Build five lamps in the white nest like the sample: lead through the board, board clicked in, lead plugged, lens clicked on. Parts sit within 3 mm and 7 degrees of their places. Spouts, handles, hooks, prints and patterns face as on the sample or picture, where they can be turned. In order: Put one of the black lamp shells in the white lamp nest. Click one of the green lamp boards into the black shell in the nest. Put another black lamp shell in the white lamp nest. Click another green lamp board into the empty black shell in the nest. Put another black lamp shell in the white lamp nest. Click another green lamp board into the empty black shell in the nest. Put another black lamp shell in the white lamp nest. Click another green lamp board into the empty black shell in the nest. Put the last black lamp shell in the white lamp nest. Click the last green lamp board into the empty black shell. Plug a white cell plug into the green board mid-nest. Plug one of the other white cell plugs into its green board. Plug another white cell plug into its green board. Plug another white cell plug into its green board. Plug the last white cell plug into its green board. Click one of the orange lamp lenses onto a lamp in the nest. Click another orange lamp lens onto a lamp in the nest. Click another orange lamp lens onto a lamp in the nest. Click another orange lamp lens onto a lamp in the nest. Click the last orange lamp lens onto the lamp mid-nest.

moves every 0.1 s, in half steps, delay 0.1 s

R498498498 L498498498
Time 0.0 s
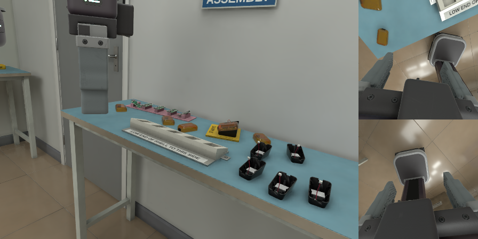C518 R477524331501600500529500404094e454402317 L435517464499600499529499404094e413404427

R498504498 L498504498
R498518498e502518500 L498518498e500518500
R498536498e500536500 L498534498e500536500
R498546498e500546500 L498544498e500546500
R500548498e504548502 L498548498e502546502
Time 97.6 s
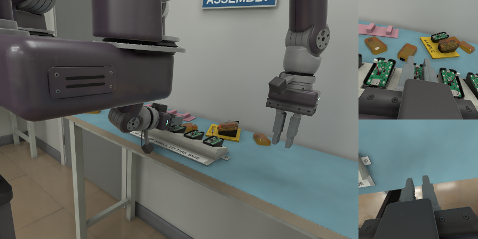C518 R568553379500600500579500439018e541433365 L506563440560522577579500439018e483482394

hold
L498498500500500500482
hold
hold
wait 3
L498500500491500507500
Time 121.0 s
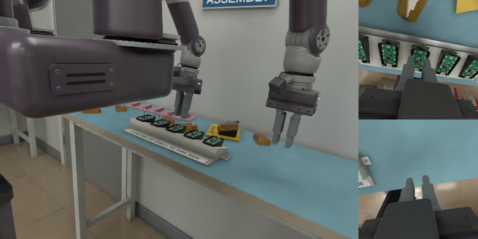C518 R568553379500600500579500439018e540433365 L508560442489599487579500439018e478447431

hold
L498498500511500493500
L496496498522500484500
L496494496527500473500
L494492495526500463500
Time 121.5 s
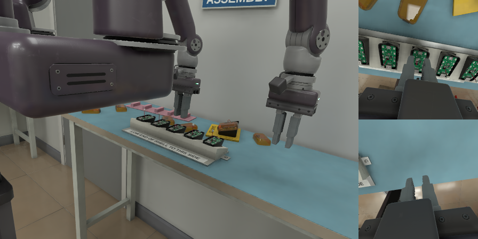C518 R568553379500600500579500439018e540433365 L508560442497600497579500439018e477444429

L494490495523500454500
L494490495521500454500
L494492497521500454500
L496492498521500454500
L496492496526498459500
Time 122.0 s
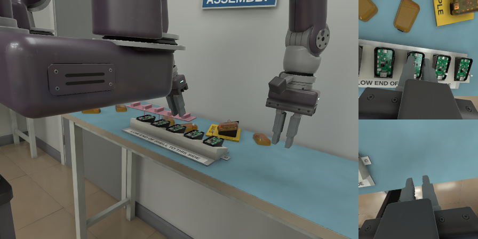C518 R568553379500600500579500439018e540433365 L507559441536592517575482437018e471438424

L496492496532496465500
L496494498531496475500
L496494498524496486500
L496496500513496493500
hold
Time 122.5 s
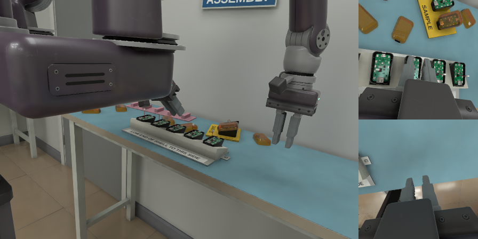C518 R568553378500600500579500439018e540433365 L506557440555575538573480434018e473444418

hold
Le511498507
hold
hold
L498502498510498497500
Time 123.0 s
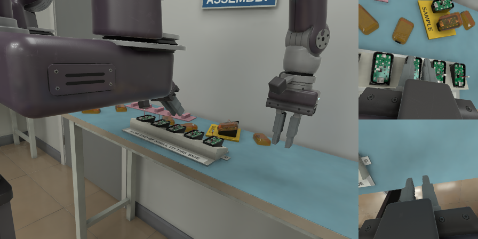C518 R568553379500600500579500439018e540433365 L506557440555574539573480434018e475445418

L498502496523494496500
L496504496535490494500
L496508496543488492500e540566428
L495512493545488491500e542584424
Re500502500 L495516493544488486500e530594429
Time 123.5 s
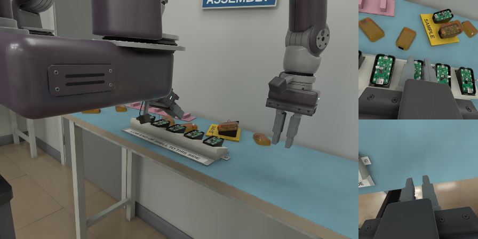C518 R568553378500600500579500439018e540433365 L506559440555558560577494436018e481454407

L494516495541492478500
L492512497537498474500
L492508497529500477500
L494504497520500484500
L496500498511500491500
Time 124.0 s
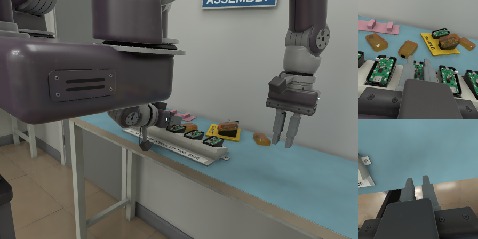C518 R568553379500600500579500439018e540433365 L505562439559526576579500439018e485479393

hold
L498500500
hold
hold
L500498500
L500498502
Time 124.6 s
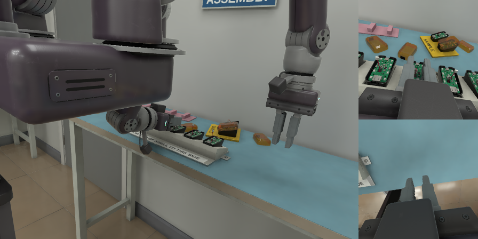C518 R568553378500600500579500439018e540433365 L505562439560522577579500439018e484483392

hold
L498498502
L498498500500500500482
L498498500
hold
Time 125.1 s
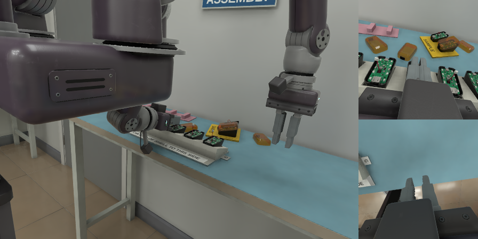C518 R568553378500600500579500439018e540433365 L506562439560522577579500439000e484482393

hold
hold
hold
L498498500500500500516
hold
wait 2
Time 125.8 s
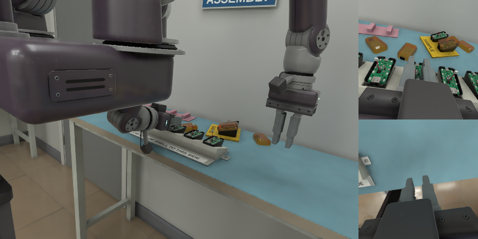C518 R568553378500600500579500439018e540433365 L506562439560522577579500439016e485482393

hold
L498498502
hold
hold
L498500500500500500484
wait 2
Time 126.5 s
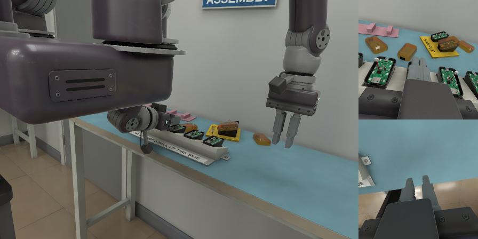C518 R568553378500600500579500439018e540433365 L506562439560522577579501439000e485482393

L498498500
hold
hold
L498498500500500500516
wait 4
L498498502
hold
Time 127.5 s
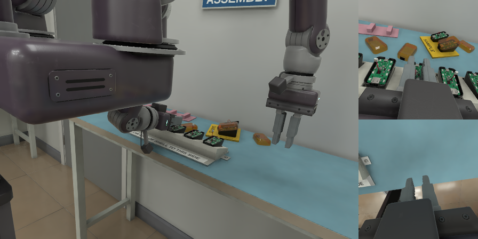C518 R568553378500600500579500439018e540433365 L506562439560523577579501439016e485482393

hold
L498500500500500498484
hold
hold
hold
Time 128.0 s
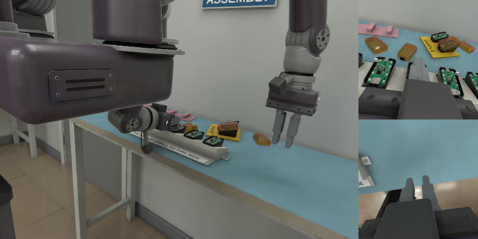C518 R568553378500600500579500439018e540433365 L506563440560522577579500439000e485483394

L498498500
hold
hold
L498498500500500500518
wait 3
L498498500494500503500
